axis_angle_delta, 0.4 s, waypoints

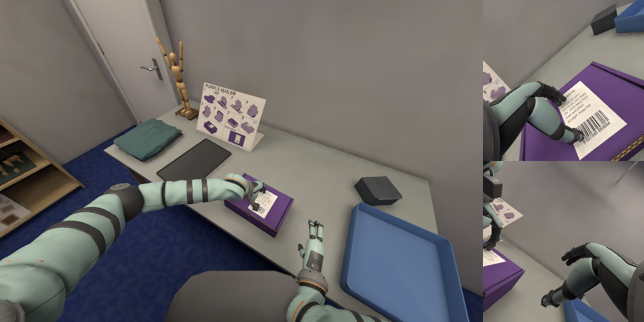R 263 -196 168, 69 -18 -70, 60 -40 69, 70, tips 12 -2 105, 18 81 106, 3 81 106. L 436 -70 88, -7 -16 -98, -82 57 -3, 60, tips 12 -3 105, 18 -76 106, 3 -76 105. Base. Head 0 45. Camera 98 0 684, 67 0 -74, 0 -100 0

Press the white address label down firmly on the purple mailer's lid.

right position: 0.0 0.0 0.0; gripper: 7.0; thumb: 0.0 0.0 0.0; index: 0.0 0.0 0.0; middle: 0.0 0.0 0.0
left position: -0.1 0.0 -0.7; rotation: 0.45 0.87 -0.18 0.2; gripper: 6.0; thumb: 0.0 0.1 0.0; index: 0.0 0.0 0.0; middle: 0.1 -0.1 0.1
base: 0.0 0.0 0.0
head: -0.1 0.1
